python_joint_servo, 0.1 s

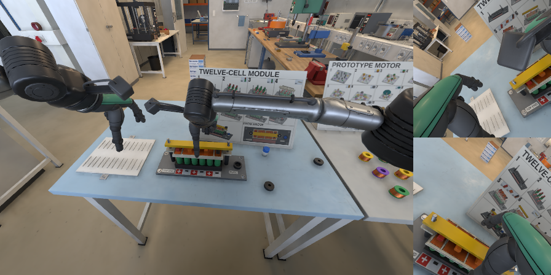R joints 99 16 -90 102 55 -85 86, 492 74 123, -1 3 -100, 100 3 -1, 96, tips 15 -12 123, 23 104 125, 6 107 125, -10 41 66, -21 39 59. L joints 102 81 -79 136 70 -80 54, 433 251 196, 2 4 -100, -100 0 -2, 96, tips 15 12 123, 24 -106 124, 7 -107 126, -10 -40 66, -22 -39 60. Torso joints 242. Base. Head 6 35. Camera 143 9 451, 74 8 -67, 10 -99 -1
right.servo_j([1.722, 0.285, -1.571, 1.779, 0.963, -1.485, 1.497])
right.gripper.move(0.096)
right.move_thumb(0.015, -0.012, 0.123)
right.move_index(0.023, 0.104, 0.125)
right.move_middle(0.006, 0.107, 0.125)
right.move_ring(-0.010, 0.041, 0.066)
right.move_little(-0.021, 0.039, 0.059)
left.servo_j([1.787, 1.421, -1.375, 2.366, 1.221, -1.397, 0.950])
left.gripper.move(0.096)
left.move_thumb(0.015, 0.012, 0.123)
left.move_index(0.024, -0.106, 0.124)
left.move_middle(0.007, -0.107, 0.126)
left.move_ring(-0.010, -0.040, 0.066)
left.move_little(-0.022, -0.039, 0.060)
torso.move(0.242)
base.move(0.000, 0.000, 0.000)
head.move(0.102, 0.604)

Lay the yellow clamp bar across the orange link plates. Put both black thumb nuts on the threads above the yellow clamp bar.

right.servo_j([1.730, 0.347, -1.572, 1.819, 0.976, -1.450, 1.436])
right.gripper.move(0.093)
right.move_thumb(0.015, -0.004, 0.125)
right.move_index(0.023, 0.100, 0.125)
right.move_middle(0.006, 0.103, 0.125)
right.move_ring(-0.010, 0.040, 0.066)
left.servo_j([1.779, 1.377, -1.376, 2.375, 1.214, -1.394, 0.961])
left.gripper.move(0.095)
left.move_thumb(0.015, 0.003, 0.125)
left.move_index(0.024, -0.099, 0.125)
left.move_middle(0.007, -0.103, 0.126)
left.move_little(-0.021, -0.039, 0.060)
head.move(0.103, 0.602)
